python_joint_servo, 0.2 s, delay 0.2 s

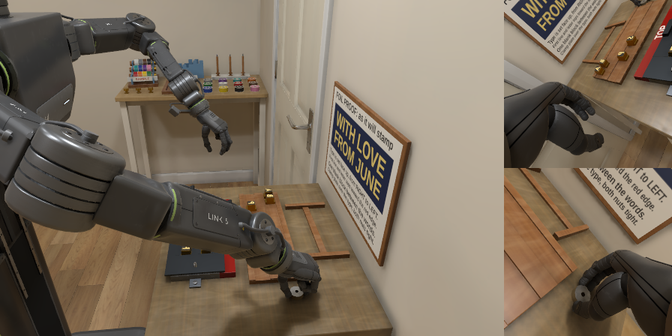R joints 81 46 -121 78 51 -19 54, 604 -271 14, 3 1 -100, 97 25 4, 22, tips 13 21 105, 20 55 106, 5 55 105, -9 34 55, -18 33 50. L joints 91 65 -119 124 40 -40 57, 456 204 104, 0 0 -100, -90 44 0, 28, tips 13 -20 104, 20 -60 105, 5 -61 105, -9 -34 55, -18 -33 49. Torso joints 856. Base. Camera 462 -766 555, 9 88 -47, 99 -11 0
right.servo_j([1.421, 0.800, -2.119, 1.369, 0.887, -0.326, 0.950])
right.gripper.move(0.022)
right.move_thumb(0.013, 0.021, 0.105)
right.move_index(0.020, 0.055, 0.106)
right.move_middle(0.005, 0.055, 0.105)
right.move_ring(-0.009, 0.034, 0.055)
right.move_little(-0.018, 0.033, 0.050)
left.servo_j([1.584, 1.140, -2.074, 2.162, 0.700, -0.700, 0.994])
left.gripper.move(0.028)
left.move_thumb(0.013, -0.020, 0.104)
left.move_index(0.020, -0.060, 0.105)
left.move_middle(0.005, -0.061, 0.105)
left.move_ring(-0.009, -0.034, 0.055)
left.move_little(-0.018, -0.033, 0.049)
torso.move(0.856)
base.move(0.000, 0.000, 0.000)

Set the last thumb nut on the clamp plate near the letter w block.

right.servo_j([1.414, 0.800, -2.115, 1.365, 0.879, -0.324, 0.953])
right.gripper.move(0.004)
right.move_thumb(0.014, 0.038, 0.099)
right.move_index(0.019, 0.046, 0.103)
right.move_middle(0.005, 0.048, 0.103)
right.move_ring(-0.009, 0.034, 0.052)
right.move_little(-0.017, 0.033, 0.048)
left.servo_j([1.584, 1.139, -2.074, 2.161, 0.702, -0.700, 0.994])
left.gripper.move(0.031)
left.move_thumb(0.012, -0.018, 0.104)
left.move_index(0.020, -0.061, 0.105)
left.move_ring(-0.009, -0.034, 0.056)
left.move_little(-0.018, -0.033, 0.050)
